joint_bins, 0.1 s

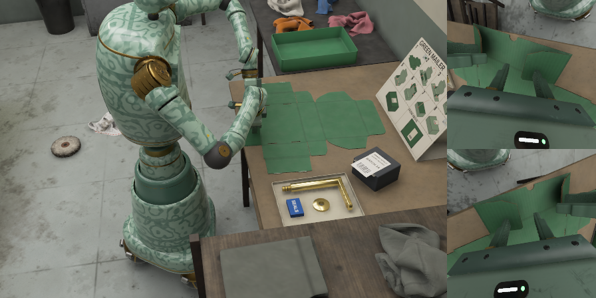R joints 47 29 -62 110 88 -95 93, 395 -34 53, -1 41 -91, 0 91 41, 50. L joints 89 40 -114 114 89 -48 90, 395 83 53, 1 -42 -91, -1 91 -42, 50. Torso joints 337. Base. Camera 311 -1563 1282, -2 75 -66, 100 -3 -6

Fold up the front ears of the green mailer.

128 127 128 126 127 129 126 116 127 127 128 127 127 129 128 117 128 128 128 128
